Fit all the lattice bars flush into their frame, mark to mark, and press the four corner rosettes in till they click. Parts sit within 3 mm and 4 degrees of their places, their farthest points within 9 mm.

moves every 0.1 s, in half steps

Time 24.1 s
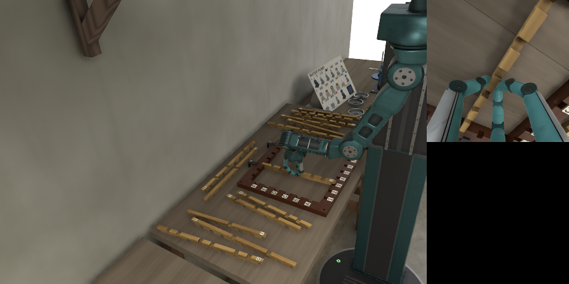C532 R567763583503600503442504419008t500477653i506503647m494503647e612699533

hold
hold
hold
hold
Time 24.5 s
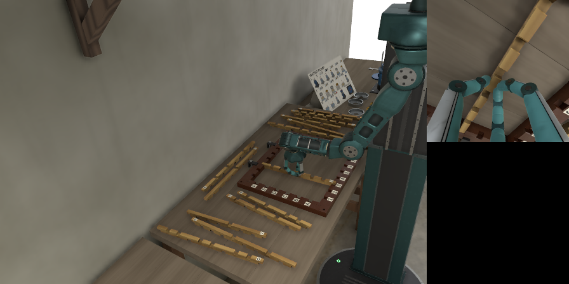C532 R567764583502600504441504419008t500477653i506503647m494503647e612699534

R502512498
hold
hold
R498510502
R495510505
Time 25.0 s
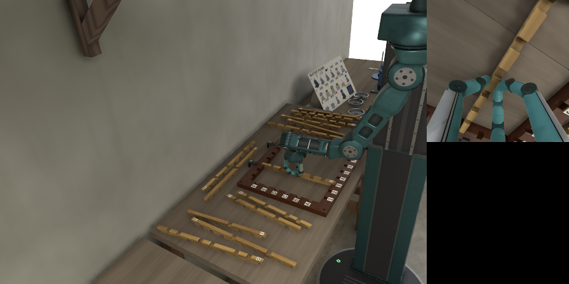C532 R567764583503600503441504419007t500477653i506503647m495503647e611699534

R492510511
R492508515
R488504514
hold
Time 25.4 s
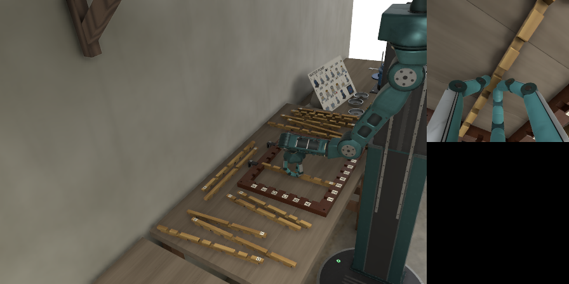C532 R567765583504600502441504419007t500477653i506503647m495503647e610698535

R493504509
R499504506
R502506502
R502506500
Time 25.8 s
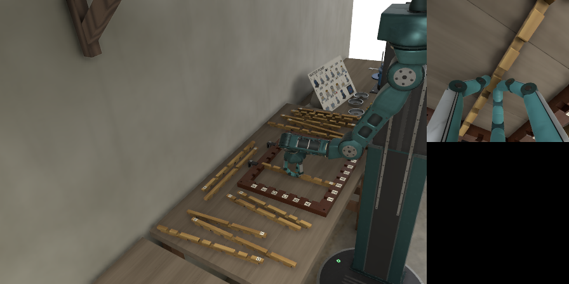C532 R567765583502600503441504419007t500477653i505503647m495503647e611699534

hold
R502506500
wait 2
R502504500t500520491i485491489m515491489
Rt500501500i499500500m501500500
R502502500t500499500i501500500m499500500
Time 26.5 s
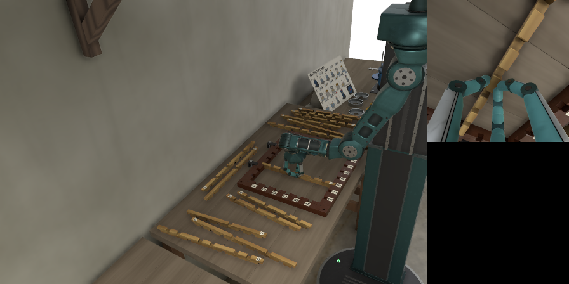C532 R567765583502600503441504419009t500476653i506503648m494503648e611699534

R504500503t500499500i501501500m499501500
Rt500499499i501501499m499501499
R504498503t500498500i502501500m498501500
R504496503t500495499i511506502m489506502
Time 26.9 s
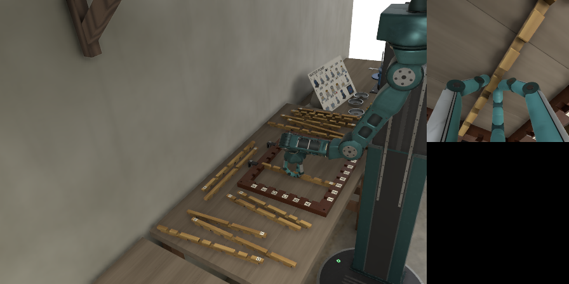C532 R567765583502600503442504419014t500474653i508505648m492505648e612699534

R504490503t500497500i515509504m485509504
R502476502t500500499i516509504m484509504
R499460504t500503500i507504503m493504503
R501444518
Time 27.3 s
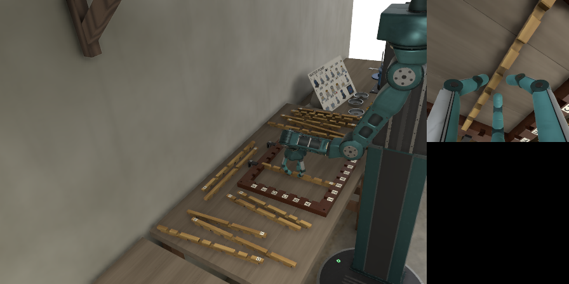C532 R567761583502600503442504419039t500472653i524514652m476514652e612699534

R504436539t500502500i499499500m501499500
R507438572
R511446601
R512454619
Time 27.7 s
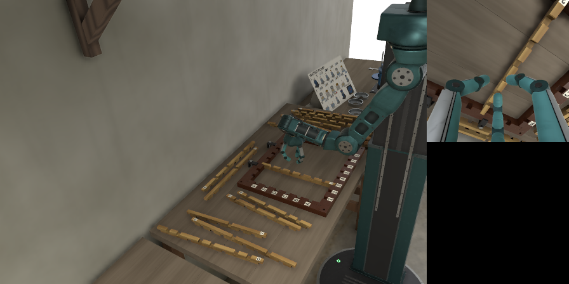C532 R569748597502600503441504419036t500474653i523513652m477513652e609696541

R514458621
R512462609
R510468593
R507474572
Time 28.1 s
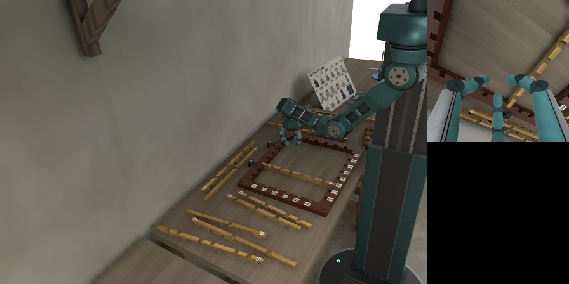C532 R571741619502600502442503419036t500474653i523513652m477513652e604687555

R506480554
R504490529
hold
hold
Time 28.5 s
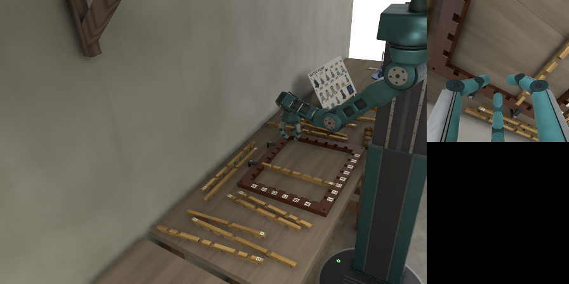C532 R572738627502600503442504419036t500474653i523513652m477513652e603683561

hold
hold
hold
B494500500
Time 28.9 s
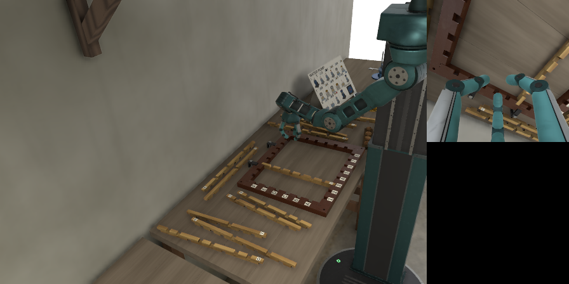C532 R572738627502600503442504419036t500474653i523513652m477513652e603684560

B482500500
B469500500
B457500500
B447500501
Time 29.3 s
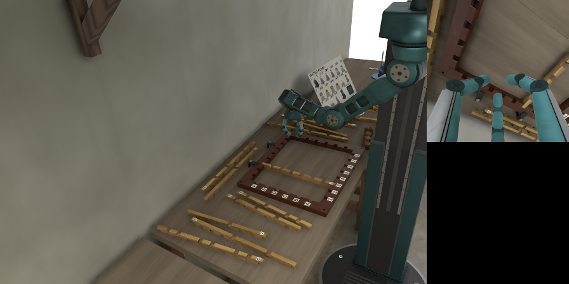C532 R578738635503600503441504419036t500474653i523513652m477513652e610684569

B439500501
B434500501
B432500501
B433500501
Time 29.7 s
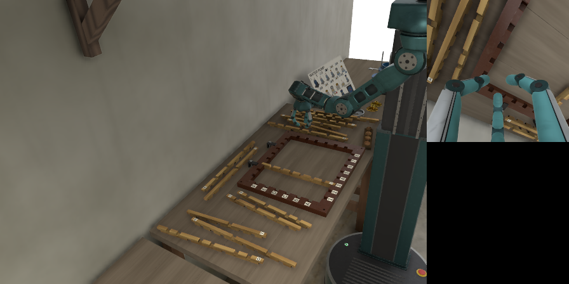C532 R593738657502600503442504419036t500474653i523513652m477513652e625684591

B436500500
B441500500
B450500500
B460500501
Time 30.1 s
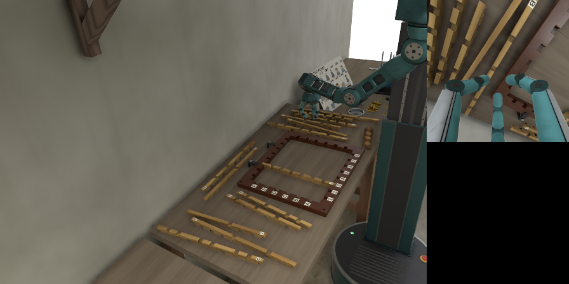C532 R608738677502600503442503419036t500474653i523513652m477513652e639684610

B472500500
B486500500
hold
B500500500
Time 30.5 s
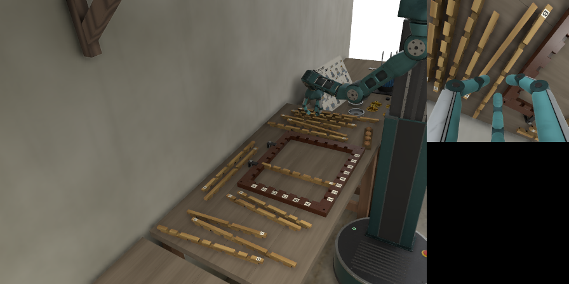C532 R612738683502600503442503419036t500474653i523513652m477513652e643684617

B499500500
B497500500
B496500500
B494500500
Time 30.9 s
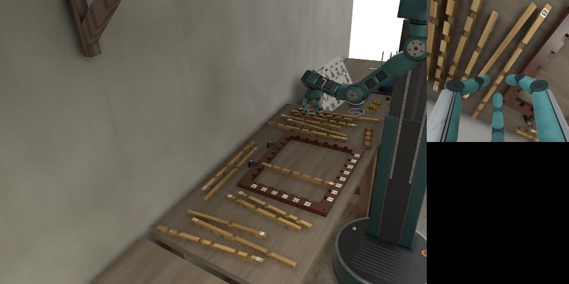C532 R612738683502600503442504419036t500474653i523513652m477513652e644684617

B494500500
B493500500
B493500500
B492500500
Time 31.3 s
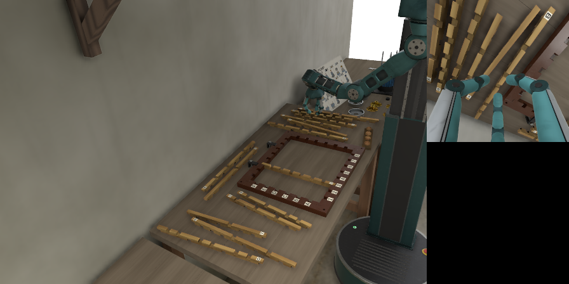C532 R614738685502600503442504419036t500474653i523513652m477513652e646684619

B491500500
B490500500
B490500500
B490500500
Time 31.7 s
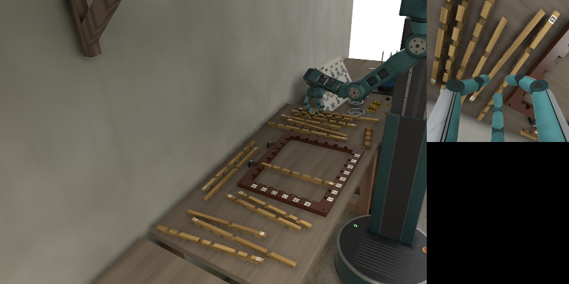C532 R616738689502600503442504419036t500474653i523513652m477513652e648684623

B489500500
B489500500
B489500500
B489500500
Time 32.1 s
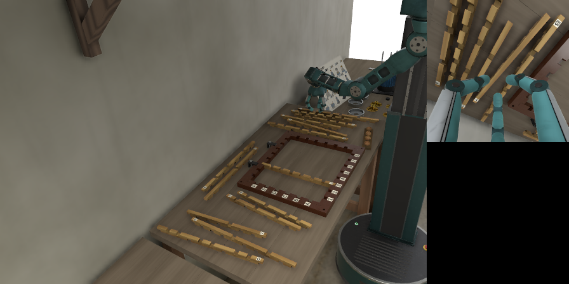C532 R619738692502600503442504419036t500474653i523513652m477513652e650684626

B488500500
B488500500
B489500500
B489500500
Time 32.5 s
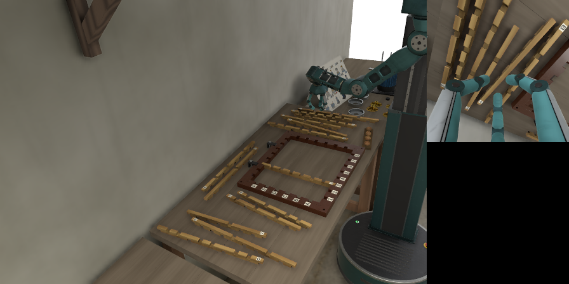C532 R622738696502600503442504419036t500474653i523513652m477513652e653684630

B489500500
B490500500
B491500500
B491500500
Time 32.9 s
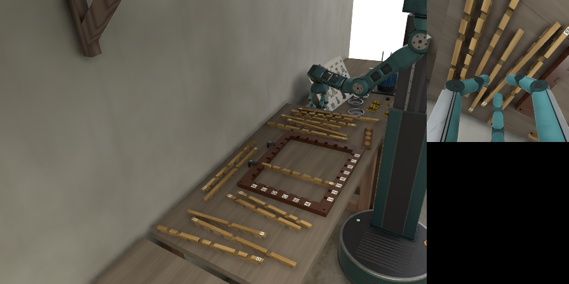C532 R624738699502600503442504419036t500474653i523513652m477513652e655684633

B491500500
B492500500
B493500500
B493500500
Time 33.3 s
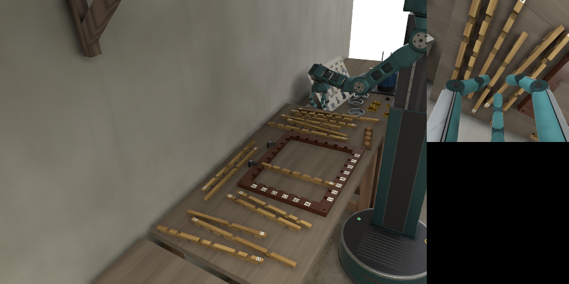C532 R626738702502600503442504419036t500474653i523513652m477513652e657684636

B494500500
B495500500
B497500500
B498500500
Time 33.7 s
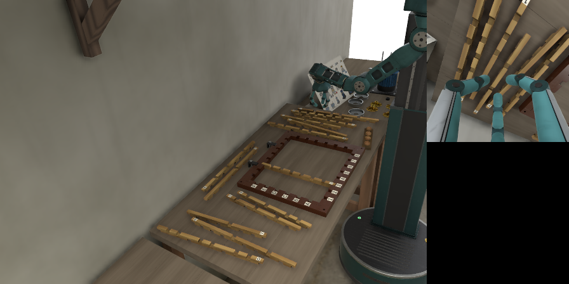C532 R627738704502600503442504419036t500474653i523513652m477513652e659684638

hold
B499500500
hold
hold
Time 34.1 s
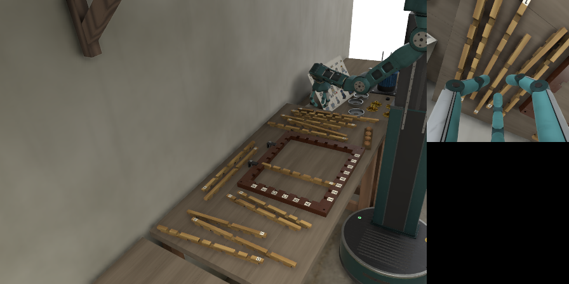C532 R627738704502600503442504419036t500474653i523513652m477513652e659684638

hold
hold
hold
hold
